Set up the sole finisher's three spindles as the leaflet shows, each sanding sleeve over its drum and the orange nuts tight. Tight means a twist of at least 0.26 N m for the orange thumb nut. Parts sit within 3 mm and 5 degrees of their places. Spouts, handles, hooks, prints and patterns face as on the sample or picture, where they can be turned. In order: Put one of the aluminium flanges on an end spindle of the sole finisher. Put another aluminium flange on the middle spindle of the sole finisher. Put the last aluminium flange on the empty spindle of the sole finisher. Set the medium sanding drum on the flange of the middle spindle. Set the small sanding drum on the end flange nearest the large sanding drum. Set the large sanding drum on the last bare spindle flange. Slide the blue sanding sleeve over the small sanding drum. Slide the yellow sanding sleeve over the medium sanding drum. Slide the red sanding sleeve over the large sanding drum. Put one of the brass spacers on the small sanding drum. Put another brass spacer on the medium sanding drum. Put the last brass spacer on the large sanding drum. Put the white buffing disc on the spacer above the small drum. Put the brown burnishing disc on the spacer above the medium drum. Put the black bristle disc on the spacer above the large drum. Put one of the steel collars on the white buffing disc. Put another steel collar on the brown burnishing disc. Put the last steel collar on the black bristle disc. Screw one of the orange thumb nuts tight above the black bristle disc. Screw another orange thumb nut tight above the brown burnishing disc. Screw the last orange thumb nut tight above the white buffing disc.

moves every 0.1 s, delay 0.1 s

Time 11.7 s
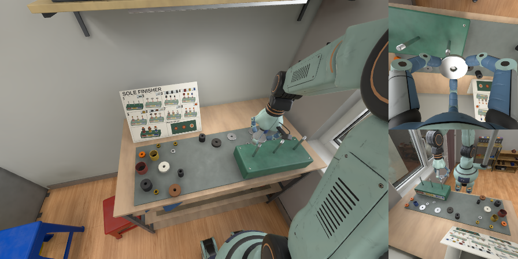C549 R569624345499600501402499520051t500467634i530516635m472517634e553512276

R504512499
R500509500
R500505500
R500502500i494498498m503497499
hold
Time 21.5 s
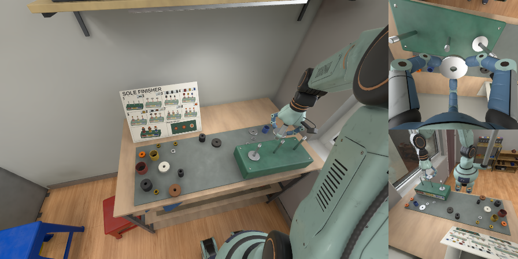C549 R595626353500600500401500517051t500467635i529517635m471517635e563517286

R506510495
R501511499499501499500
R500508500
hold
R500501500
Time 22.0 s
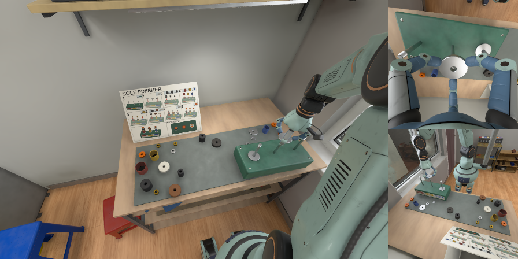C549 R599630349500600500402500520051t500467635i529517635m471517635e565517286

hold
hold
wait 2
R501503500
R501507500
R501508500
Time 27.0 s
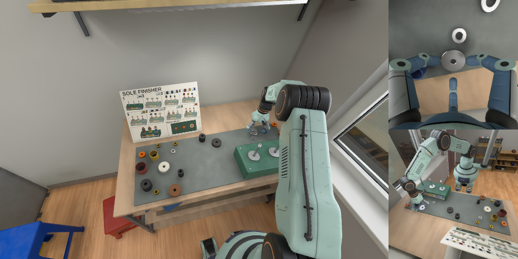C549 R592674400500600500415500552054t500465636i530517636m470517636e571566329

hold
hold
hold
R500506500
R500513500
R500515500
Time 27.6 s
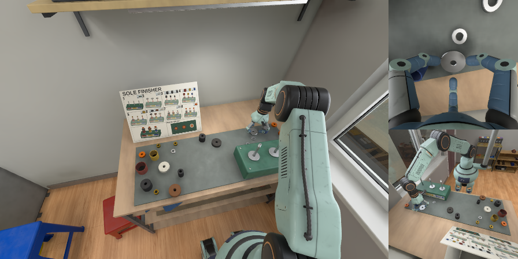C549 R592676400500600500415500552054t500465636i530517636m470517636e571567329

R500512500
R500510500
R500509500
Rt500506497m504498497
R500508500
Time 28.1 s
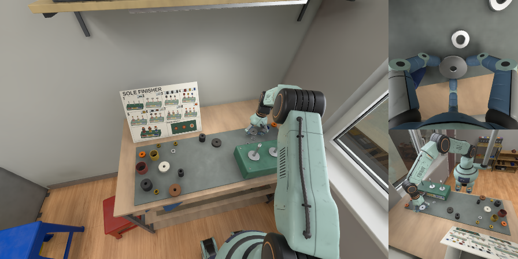C549 R592680401500600501415500552054t500465635i530518635m470517635e572570331

Rt500505498
Rt500500501i497498500m501499500
Rt500502500i494496499m504497499
hold
Ri494497499
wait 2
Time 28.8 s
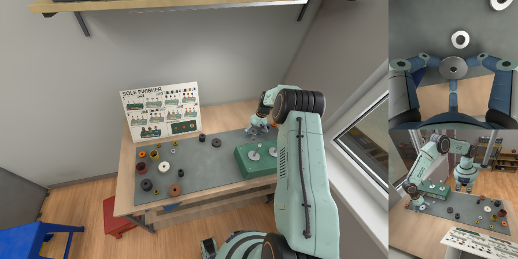C549 R592680400500600500415500552052t500466633i530517634m472516633e572571330

R500497500
R500487500
R502472499500499500500
R504463495
R508458488500499500500t500504499
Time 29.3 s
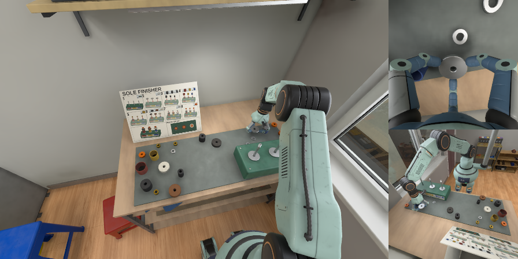C549 R592672399500600500414500551051t500466634i529517634m472516634e571566328

R514457481500499500500
R519460474
R522465469499499500500
R524467467499498500500
R524469467
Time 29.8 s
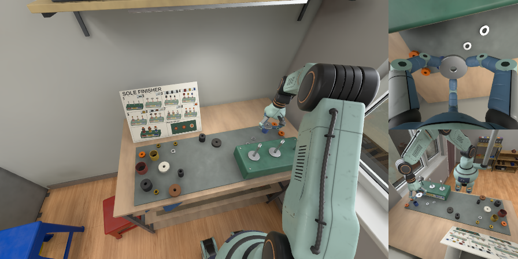C549 R601651387500600500413500550051t500467634i529517634m471516634e573547318

R525469467500499500500
R524470467
R524469467499499500500
R525469466
R525470467499499500500
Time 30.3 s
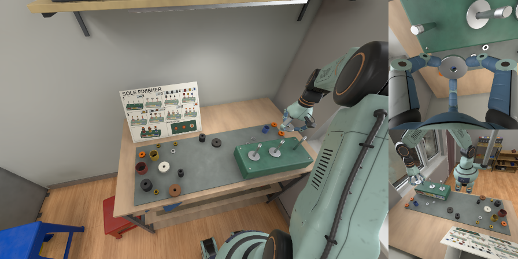C549 R615634369500600501412500548051t500467634i529517634m471516634e576532303

R524472468499498500500
R519484474
R514498480i496496499m504498499
R508508490
R503511497
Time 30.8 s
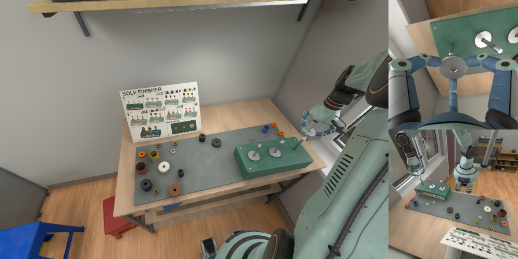C549 R625626355500600500411500546051t500467635i529517635m471516634e578525293

R500510500
R500505500
R500502500
hold
hold
hold
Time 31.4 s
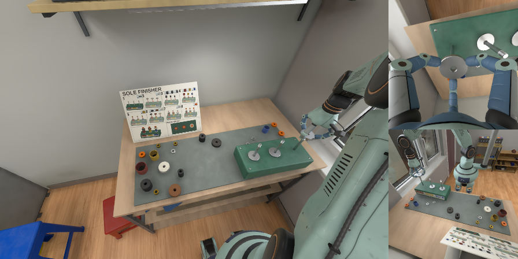C549 R626630354500600500411500546051t500467635i530517635m472516634e579526294

hold
R501504500
R501508499
R501510499
R501510500
R500512500
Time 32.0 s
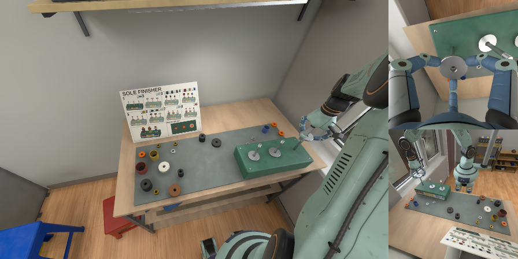C549 R626633354500600500411500546051t500467635i530517635m472516634e580527295

R499515500
R500521500
R500526500
R500529500
R500528500
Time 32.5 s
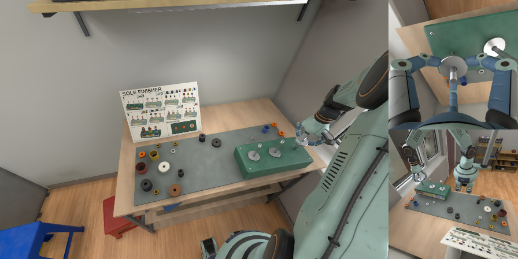C549 R626644354500600500411500546051t500467635i530517635m472516634e582530298

R500524500
R500520500
R500514500
R500509500t500503499i496498498m502498499
R500504500t500501500i499499500m501499500
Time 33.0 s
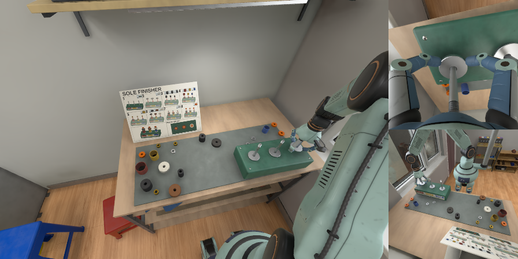C549 R626655354500600500411500546051t500467635i530517635m472516634e585536303

R500501500t500499501i501500501m499501501
Rt500498503i503501504m497502504
hold
Rt500498503i501501502
hold
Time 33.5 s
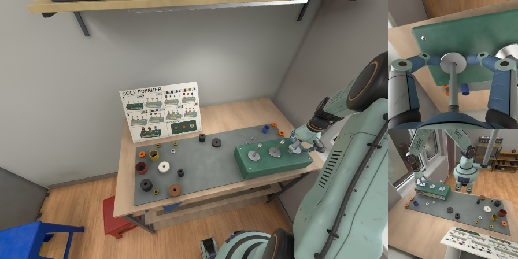C549 R626656354500600500411500546057t500464638i532518639m468518638e585536303

hold
Rt500499500
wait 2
R500491500
R500481500
R500470500
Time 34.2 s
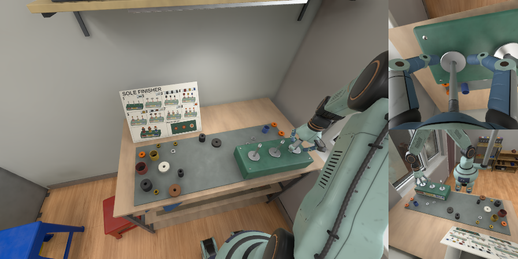C549 R626653354500600500411500546058t500463639i532518639m468518638e585535302

R500462500t500502498i496498494m504498494
R500455501t500505494
R497451501t500504498i497498499m503498499
R487453503t500501499i499500498m501499498
R475462506500501500500t500501499i499500500m501500500
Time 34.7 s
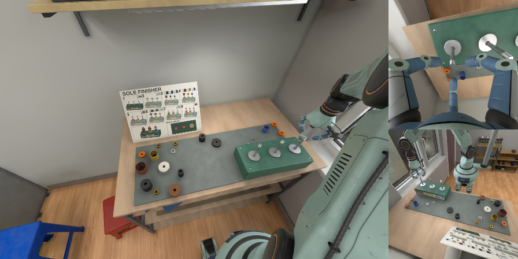C549 R625630355500600500411500546050t500467635i529516635m472516634e579527295

R463482510500502500500t500500501i496498497m504498497
R454501512t500499501i500500499m500500499
R451512514500502500500t500500499
R450515513500502501500t500501497
R450515513500502501500
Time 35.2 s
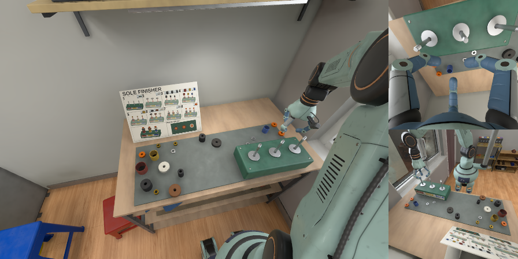C549 R603626360501600500413501549048t500467635i527516633m473516632e569522292

R451514513500502500500
R451515512500502500500
R452515513500502501500
R452515513500502501500
R451515513
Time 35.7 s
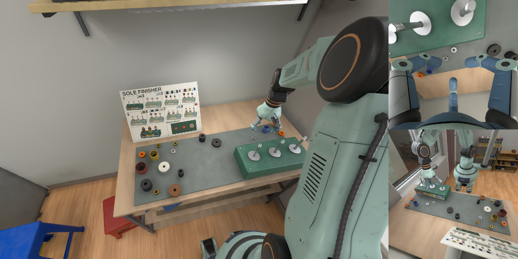C549 R576634367501600500415501553048t500468633i528516633m473516632e559523296

R450515513500502501500
R451515513
R451515513501502500500
R452514513501502500500
R451514513500502501500
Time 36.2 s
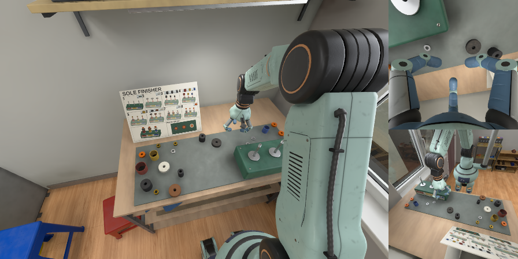C549 R549642374501600500417501556048t500468633i528516633m473516632e550528303

R451515513500502501500
R451515513
R452516513500502500500
R452520512
R457524511501502501500
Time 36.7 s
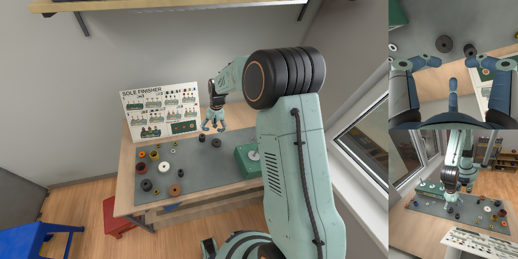C549 R522651381501600499419501559048t500468633i528516633m473516632e538537311

R471528508501502501500
R486530504
R495526501500501501500
R499518501
R501509500
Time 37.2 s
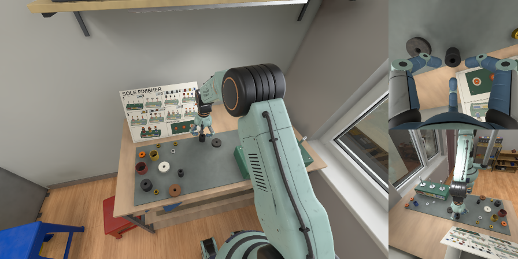C549 R511665384500600499421500561048t500468633i528516633m473516632e530548318

hold
hold
hold
hold
R500505500500501500500
R500511500501503499500
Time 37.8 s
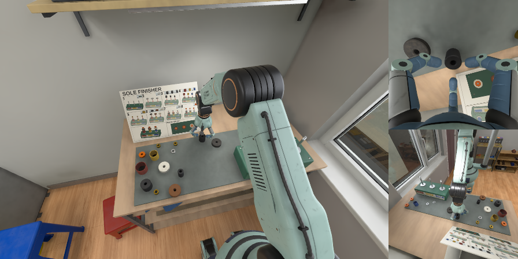C549 R511666384500600500421500561048t500468633i528516633m473516632e530549319

R500515500
R499516500
R500515500t500502500i497498499m503498499
R500511500i498499500m502499500
R500505501i496498499m503498499
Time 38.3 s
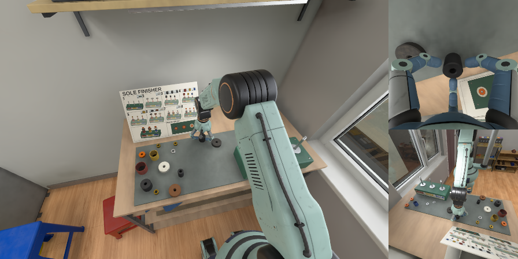C549 R511674384501600500422500563048t500468633i527516633m473516632e529553321

Rt500504497i494496497m506497497
Rt500499500i499499500m501499500
Rt500502499i497498499m503498499
Rt500505501i498499502m502499502
hold
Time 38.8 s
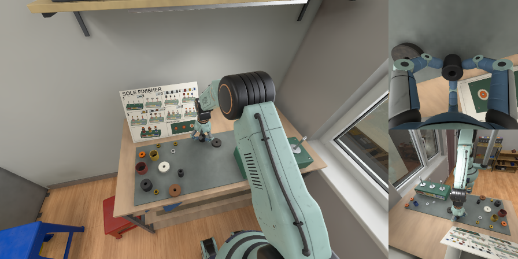C549 R511675384501600501422500563039t500470632i523513631m477513631e529554322

Rt500502501i497498502m503499502
Rt500500499i498499499m501499499
Rt500503497i495497496m505496496
Rt500506496i492495494m508495494
hold
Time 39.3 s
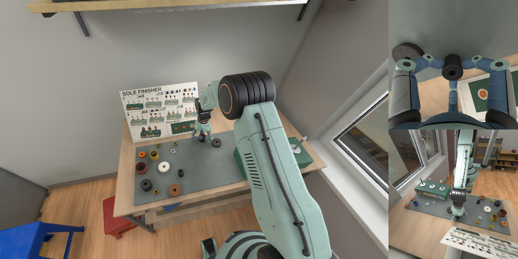C549 R511675384501600501422500563035t500473632i521512632m479512632e529554322

Rt500506498m507496496
Rm507496497
hold
hold
R500491500
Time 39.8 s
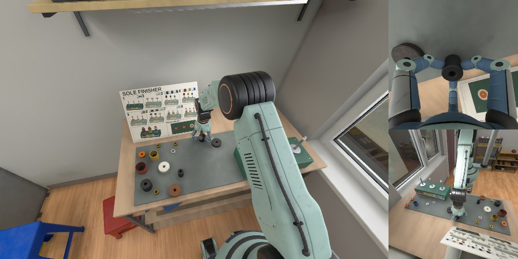C549 R511675384501600501422500563033t500474632i520512631m480512631e529554322

R502480499
R508471496500499500500
R517467493500497500500
R528467489499496501500
R538470485499496501500
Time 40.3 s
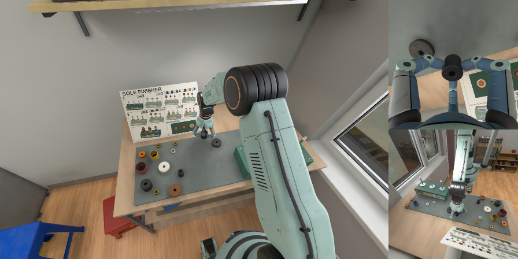C549 R515664382501600501421500561033t500474632i520512631m480512631e532546317

R543473482499497500500
R544475482500497499500
R545476482500496499500
R545477482499496500500
R545476482499497500500
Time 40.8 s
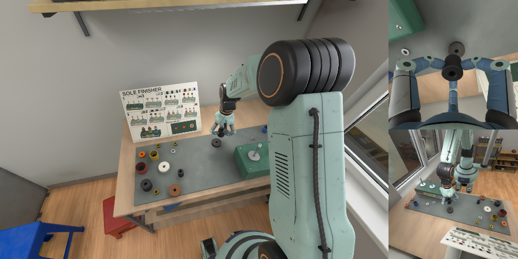C549 R538649373500600501417499555033t500474632i520512631m480512631e544531306

R545476482500497499500
R545475481500496499500
R545476482499496500500
R544477483499497500500
R545476482499497499500
